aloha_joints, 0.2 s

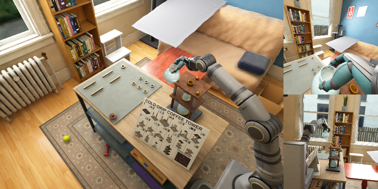R joints 15 26 -1 55 -6 46 62, 657 -150 489, 56 30 -77, 48 -88 1, 44, tips 12 5 105, 17 61 105, 4 63 104. Torso joints 585. Base. Camera 302 465 1063, 46 -47 -75, -73 -69 -1
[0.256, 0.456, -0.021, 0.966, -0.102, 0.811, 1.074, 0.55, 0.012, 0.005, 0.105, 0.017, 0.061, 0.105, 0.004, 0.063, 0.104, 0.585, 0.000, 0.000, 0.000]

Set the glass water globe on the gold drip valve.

[0.320, 0.432, -0.024, 0.982, -0.070, 0.838, 1.017, 0.37, 0.014, 0.022, 0.104, 0.017, 0.049, 0.102, 0.004, 0.058, 0.103, 0.585, 0.000, 0.000, 0.000]
